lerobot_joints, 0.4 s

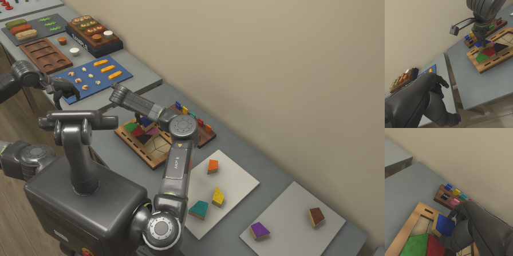R joints 103 -16 -94 69 65 -99 108, 491 153 84, 0 0 -100, 90 -44 0, 27, tips 15 18 124, 15 76 125, 6 45 63, -10 43 56, -22 42 51. L joints 82 106 -53 125 99 -72 12, 334 421 178, 0 0 -100, -98 18 0, 46, tips 15 -5 125, 15 -89 126, 6 -43 74, -10 -40 66, -21 -39 60. Torso joints 252. Base. Camera -225 -393 986, 63 28 -73, 47 -88 6
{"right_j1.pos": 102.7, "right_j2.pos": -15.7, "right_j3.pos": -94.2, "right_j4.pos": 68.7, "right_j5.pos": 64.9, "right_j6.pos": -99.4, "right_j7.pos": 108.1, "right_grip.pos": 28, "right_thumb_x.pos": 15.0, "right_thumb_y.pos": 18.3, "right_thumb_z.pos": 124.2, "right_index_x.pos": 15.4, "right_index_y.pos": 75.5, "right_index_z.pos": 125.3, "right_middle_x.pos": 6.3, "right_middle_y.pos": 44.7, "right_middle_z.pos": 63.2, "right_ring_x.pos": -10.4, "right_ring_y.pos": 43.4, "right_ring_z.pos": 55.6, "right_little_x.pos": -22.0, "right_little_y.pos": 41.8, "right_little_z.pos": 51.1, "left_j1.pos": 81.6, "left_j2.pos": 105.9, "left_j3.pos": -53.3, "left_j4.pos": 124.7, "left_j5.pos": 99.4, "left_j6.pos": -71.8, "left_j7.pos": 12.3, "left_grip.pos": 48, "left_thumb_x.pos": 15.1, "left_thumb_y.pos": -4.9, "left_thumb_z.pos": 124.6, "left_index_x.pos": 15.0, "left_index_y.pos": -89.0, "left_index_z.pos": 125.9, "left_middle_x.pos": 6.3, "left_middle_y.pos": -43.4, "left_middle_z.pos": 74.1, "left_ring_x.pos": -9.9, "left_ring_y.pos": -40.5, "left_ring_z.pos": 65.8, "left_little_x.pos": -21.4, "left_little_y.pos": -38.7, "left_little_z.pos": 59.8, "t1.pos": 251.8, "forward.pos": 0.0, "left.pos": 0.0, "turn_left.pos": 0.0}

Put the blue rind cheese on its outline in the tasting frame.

{"right_j1.pos": 102.6, "right_j2.pos": -15.2, "right_j3.pos": -94.2, "right_j4.pos": 69.7, "right_j5.pos": 64.8, "right_j6.pos": -99.4, "right_j7.pos": 108.5, "right_grip.pos": 12, "right_thumb_x.pos": 15.3, "right_thumb_y.pos": 29.0, "right_thumb_z.pos": 122.5, "right_index_x.pos": 16.3, "right_index_y.pos": 65.0, "right_index_z.pos": 123.5, "right_middle_x.pos": 6.3, "right_middle_y.pos": 44.7, "right_middle_z.pos": 63.1, "right_ring_x.pos": -10.6, "right_ring_y.pos": 43.7, "right_ring_z.pos": 55.3, "right_little_x.pos": -21.6, "right_little_y.pos": 41.7, "right_little_z.pos": 51.0, "left_j1.pos": 81.6, "left_j2.pos": 105.9, "left_j3.pos": -53.3, "left_j4.pos": 124.9, "left_j5.pos": 99.3, "left_j6.pos": -71.7, "left_j7.pos": 12.6, "left_grip.pos": 48, "left_thumb_x.pos": 15.0, "left_thumb_y.pos": -5.0, "left_thumb_z.pos": 124.6, "left_index_x.pos": 15.0, "left_index_y.pos": -89.1, "left_index_z.pos": 125.9, "left_middle_x.pos": 6.3, "left_middle_y.pos": -43.2, "left_middle_z.pos": 74.5, "left_ring_x.pos": -9.9, "left_ring_y.pos": -40.5, "left_ring_z.pos": 65.8, "left_little_x.pos": -21.2, "left_little_y.pos": -38.6, "left_little_z.pos": 59.9, "t1.pos": 251.8, "forward.pos": -0.1, "left.pos": -0.1, "turn_left.pos": 0.0}
